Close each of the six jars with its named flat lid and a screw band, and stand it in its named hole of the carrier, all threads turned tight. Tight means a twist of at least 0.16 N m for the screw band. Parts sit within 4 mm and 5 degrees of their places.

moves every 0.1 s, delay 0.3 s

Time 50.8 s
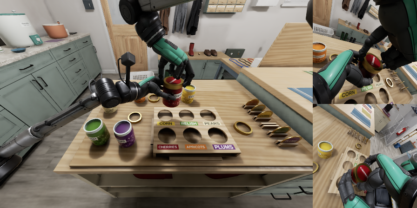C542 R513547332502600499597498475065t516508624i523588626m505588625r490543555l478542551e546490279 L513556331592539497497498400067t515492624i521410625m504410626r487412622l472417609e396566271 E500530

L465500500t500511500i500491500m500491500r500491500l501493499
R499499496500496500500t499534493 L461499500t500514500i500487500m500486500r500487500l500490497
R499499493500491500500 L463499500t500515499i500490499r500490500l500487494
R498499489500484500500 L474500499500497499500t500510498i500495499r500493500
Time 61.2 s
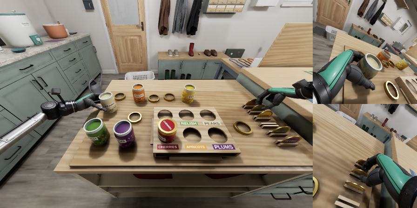C542 R633591346482598500501500600015t515532624i523563625m506559625r490540566l479539560e622531242 L433591357594534505505500400092t515508624i521404626m504398626r487398622l472398604e381569247 E500530

Rt500503500i500496500m500495500 Lt500496500i500506500m500505500r500505500l500503502
Rt500503500i500496500m500496500 Lt500495500i500505500m500505500r500505500l500504502
Rt500499500i500496500m500500499 Li500499500m500505500r500505500
Ri500496500m500500499 Lt500496500i500499500m500505500r500505500l500505502
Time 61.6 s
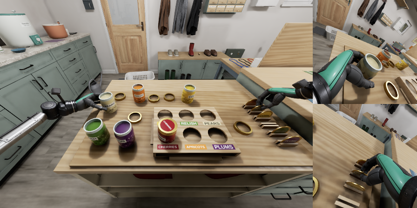C542 R633591346482598500501500600006t515535624i523558625m506554625r490540566l479539560e622531242 L433591357594534505505500400081t515502624i521409625m504403626r487403622l472402606e381569247 E500530

Ri500496500 Lt500495500m500505500r500505500l500504502
Rt500502500i500501500m500499500 Lm500505500r500505500l500504502
Rt500507499i500499499m499497499r500500499l500500499 Lt500496500m500505500r500505500l501504501
Rt501511497i499497498m499495498r500500497l501500497 Lt500499500i500501500m500500499l500504500
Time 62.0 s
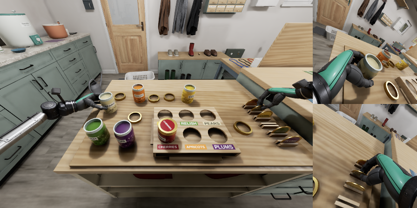C542 R633591346482598500501500600004t515534624i524554625m507554625r490540566l479539560e622531242 L433591357594534505505500400073t515497624i521409625m504409625r487410622l472407608e381569247 E500530

Rt501511496m499494497 Lt500487500i500507501m500502500r500501500l500503500
Ri499495499m500493497r500500497l501501497 Lt501474498i500514500m500505499r500502500
Rr500500497l501501497 Lt502466495i500517499m500509499r500504500
R500499499r500500497 L499498500
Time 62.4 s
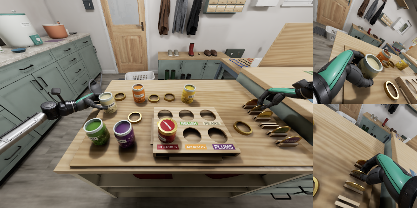C542 R633591346482598500501500600001t515537624i524553625m506553625r490540564l479539558e622531242 L433591357594534505505501400070t516496624i521410625m504411625r487414622l473413609e381569247 E500530

R501493499t501510497r500500497l500500498 L499492501t501467495i499517499m500510499r501505500l500502500
R502484500i499497498r500500497l500500498 L499484501i499518499e494488500
R504472500 L500470500500500500500e491482500
R505463498500501500500r500501498l500501498 L500459499t503468495
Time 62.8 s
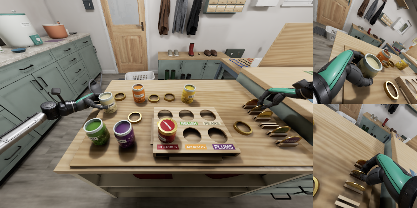C542 R633591346482598500501500600000t515537624i524552625m507552625r490540561l479540555e622531242 L432591357594534505505500400065t516492625i521412625m504412625r487413622l472414609e381568247 E500530

R498457497498503501500e500489497 L502451499
R486456496495507503500e499487498 L506448498e495486500
R467460495492512506500t500510497i499495498r499501499l500501499e499487498 L518452494e492481499
R453469493488517509500 L532463490
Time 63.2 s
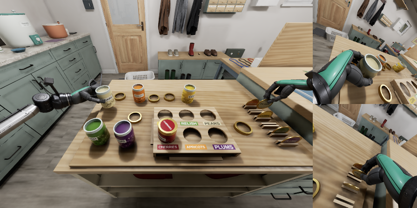C542 R634579346482598500502500600000t516537624i523553625m507552625r491540558l479540552e623530241 L433578357594535505505500400065t514492625i520412625m503412625r487413622l472416609e378563247 E500530

R446472493487519510500 L544474487
R444473492487519510500r500501499 L552486484500501500500
R443474491487519511500 L556495482500502500500
R442473491486520511500e493483510 L557496483
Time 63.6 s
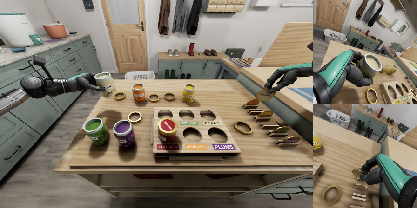C542 R619564344472596492520514597000t516537624i523553625m507552625r490541557l478542551e622525240 L442561354594535504505500400065t515492625i520412625m503412625r487413622l472416609e375555247 E500530

R442474491486520511500e490478515 L557497483
R442473491486519511500 L556497483500501499500
R443475490486519511500 L556498482
R443473491487519511500 L556497482500501500500
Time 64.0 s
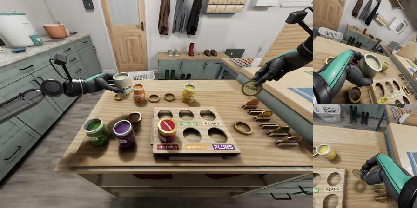C542 R595553340456588485542536583000t516537624i523553625m507552625r490542556l478542551e621520243 L465559347594535503503500400065t515492625i520412625m503412625r487413622l472416609e376553249 E500530

R443474490487520511500e484478515 L557497482500501500500e520516525
R443474490486520511500e483477515 L555497483500501500500
R443474490486519511500e481477515 L550497485
R443475490486519511500 L542497487
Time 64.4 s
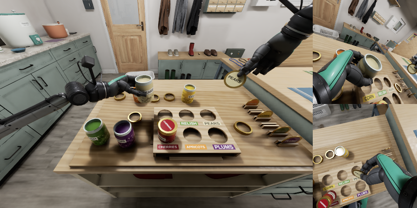C542 R571542336439578484556556561000t516537624i524553625m507552625r490542556l478542551e616511249 L488559339594535501501500400065t515492625i520412625m503412625r487413622l472416609e380556257 E500530

R443481491487519511500 L531499490500501500500
R444489492487519511500 L520497493
R450500494488518510500e485491512 L510499496
R457508496489515509500e488494510
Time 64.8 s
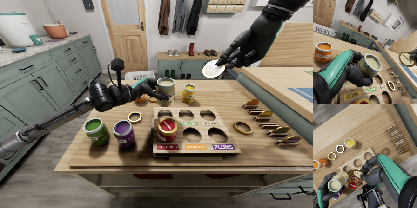C542 R547531333425565489560574531000t516537624i524553625m507552625r490542556l478542551e608502255 L508558333594535500500500400065t515492625i520412625m503412625r487413622l472416609e391565266 E500530

R469511498492511506500
R480510500495507504500
R491505500498504503500
hold
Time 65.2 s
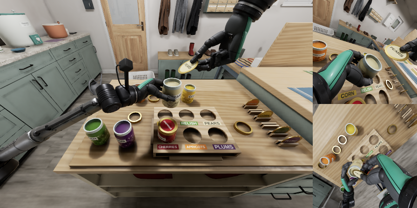C542 R527532331416554498554584504000t516537624i524553625m507552625r490542556l478542551e602498260 L512558332594535499499500400065t515492625i520412625m503412625r487413622l472416609e395567269 E500530

hold
hold
R500500500 Le506511497
Lt504468495r500505500e513523494
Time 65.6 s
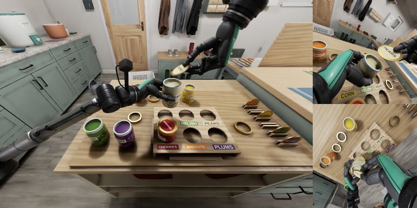C542 R523534331414552501552586499000t516537624i524553625m507552625r490542556l478542551e601498262 L512558332594535499499500400065t515492625i520412625m503412625r487413622l472416609e395567269 E500530

L501499499e517529493
Le520529492
Le522529491
hold
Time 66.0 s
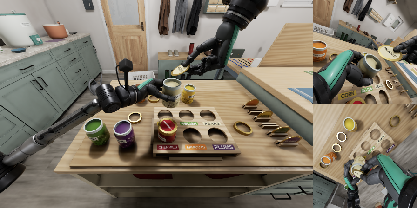C542 R523534331414552501552586499000t516537624i524553625m507552625r490542556l478542551e601498262 L512558332594535499499500400065t515492625i520412625m503412625r487413622l472416609e397572268 E500530

Le507509497
hold
hold
Lt502468494m501510499
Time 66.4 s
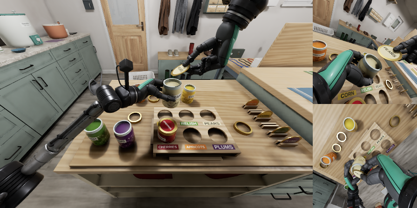C542 R523534331414552501552586499000t516537624i524553625m507552625r490542556l478542551e601498262 L512558332594535499499500400065t516492625i520412625m503412625r487413622l472416609e405582264 E500530

R499500499
R495503499501499499500
R491507500501499498500
R487510501501498498500
R486512501501498498500
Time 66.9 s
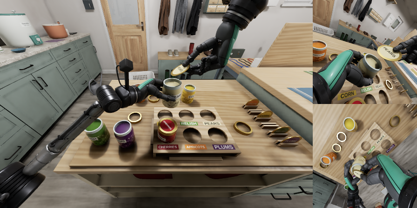C542 R523534331414552501552586499000t516537624i524553625m507552625r490542556l478542551e601498262 L512558332594535499499500400065t516492624i520412625m504412625r487413622l472416609e405583264 E500530

R488512500501498498500 Lt501468495
R494511500
R498506499501500499500t499510497i499496499r500501499
hold
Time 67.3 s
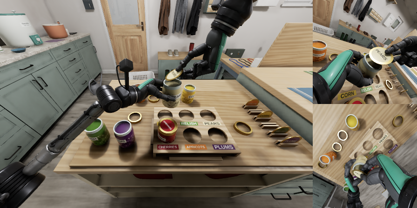C542 R518539331416554499554584502000t516537624i524553625m507552625r490542556l478542551e598498265 L512558332594535499499500400065t516492624i520412625m504412625r487413622l472416609e405583264 E500530

R500499499
hold
Rt500508498i499497499m499495498
R500500500t500503499i500499499m500498499
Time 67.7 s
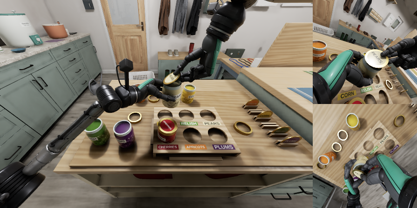C542 R517541331417555500555583503000t515537624i523553625m507552625r490543556l478542551e598498266 L512558332594535499499500400065t515492624i520412625m504412625r487413622l472416609e405583264 E500530

Rt500499500i500501500m500501500
R501501499t500499500i500501500
Rt500498500i500502500m500502500
Rt500498500i500503500m500502500
R501500500t500496500i500504500m500504500
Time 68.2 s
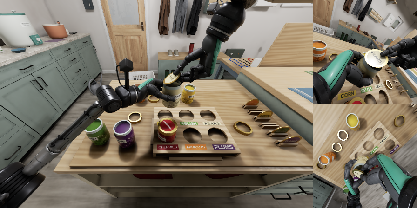C542 R517541332417555500555583503002t515536624i524554625m507553625r490543556l478542551e598498266 L512558332594535499499500400065t515492624i520412625m504412625r487413622l472416609e405583264 E500530

R503500500t500497500i500505500m500507500r500499502l500499501
R506500499t500499500r500499504l501497503
R508501499r500497505l500498505
R509502499r500499506
